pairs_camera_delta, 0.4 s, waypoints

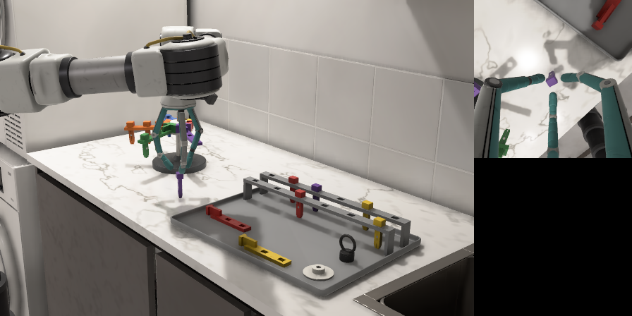R -137 19 1571, 0 95 31, -70 22 -68, 32, tips 0 -23 199, 20 11 199, -20 11 199. Base. Camera 588, 0 -95 -31

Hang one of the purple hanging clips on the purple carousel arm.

position x=+0 y=+16 z=+5 grip=-6 thumb thumb_x=+0 thumb_y=+4 thumb_z=+0 index index_x=-5 index_y=-3 index_z=+0 middle middle_x=+4 middle_y=-3 middle_z=+0 | base forward=+0 left=+0 turn_left=+0.0
